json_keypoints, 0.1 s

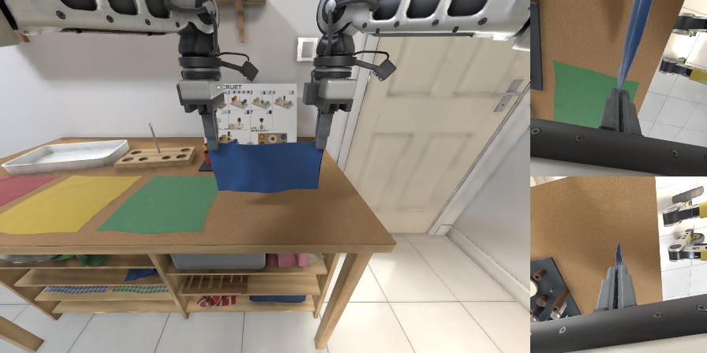R 475 -173 189, 0 0 -100, -99 10 0, 2. L 498 55 189, -1 0 -100, -100 10 1, 2. Base. Head -7 31. Camera 129 -11 325, 85 -10 -52, -12 -99 0
{"right": {"points": [475.0, -172.7, 309.3, 485.8, -173.9, 189.3, 463.6, -171.6, 189.3]}, "left": {"points": [499.1, 54.6, 308.6, 487.3, 55.9, 188.6, 509.6, 53.7, 188.5]}, "base": [0.0, 0.0, 0.000], "head": [-0.121, 0.550]}

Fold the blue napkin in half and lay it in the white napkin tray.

{"right": {"points": [474.7, -172.5, 309.6, 487.0, -173.9, 189.6, 462.0, -171.4, 189.6]}, "left": {"points": [499.1, 55.5, 308.7, 485.7, 57.1, 188.7, 511.3, 54.5, 188.6]}, "base": [3.0, 0.0, 0.047]}
